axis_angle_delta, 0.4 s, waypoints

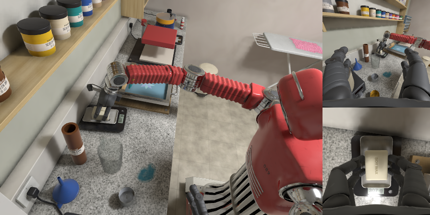R 829 -152 53, 34 4 -94, 13 -99 0, 51, tips 18 -33 146, 18 34 147, -18 34 147, -18 -33 147. L 528 308 322, 62 -79 -7, -79 -62 0, 126, tips 18 74 147, 18 -74 147, -18 -74 147, -18 74 147. Camera 577 432 746, -2 -70 -72, -99 -11 13

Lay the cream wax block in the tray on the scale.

right position: -0.6 -0.1 2.0; rotation: -0.35 0.89 0.31 0.1; gripper: 6.9; thumb: 0.0 -1.1 0.0; index: 0.0 1.0 0.0; middle: 0.0 1.0 0.0; ring: 0.0 -1.0 0.0
left position: 0.0 0.0 0.0; rotation: 0.16 -0.99 0.02 0.1
